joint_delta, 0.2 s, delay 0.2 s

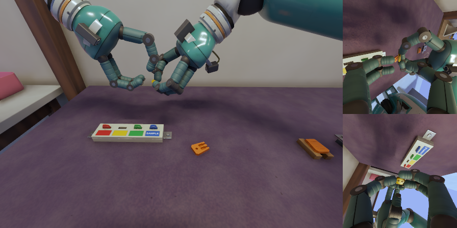R joints 62 36 -45 92 -92 66 32, 481 36 119, -1 71 -71, -93 -26 -25, 8, tips 0 -15 129, 12 5 129, -12 15 131. L joints 65 54 -52 98 -75 60 -45, 475 51 141, -1 -71 -70, 0 -70 71, 20, tips 0 19 130, 12 -18 130, -12 -18 130. Torso joints 476. Base. Head 0 36. Camera 195 0 244, 81 0 -59, 0 -100 0

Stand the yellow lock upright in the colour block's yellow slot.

R500500500500500500500492t500502500i500500500m500496498 L490488488507466466518501t500500500i500500500m500500500 B500500500 E500499
